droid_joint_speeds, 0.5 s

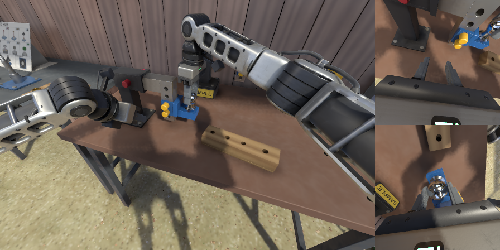R joints 89 6 -70 44 76 -101 -21, 589 -71 147, 2 5 -100, -85 53 1, 46. L joints 68 46 -67 115 50 -70 -137, 524 116 124, 63 -28 -72, -41 -91 0, 40. Torso joints 338. Base. Camera 124 -9 420, 76 -8 -65, -11 -99 0

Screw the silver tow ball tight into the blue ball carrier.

[-0.03, -0.01, 0.09, 0.00, -0.09, -0.04, 2.07, 0.65, 0.00, 0.00, 0.00, 0.00, 0.00, 0.00, 0.00, 0.63, -0.001, 0.000, 0.000, 0.000]
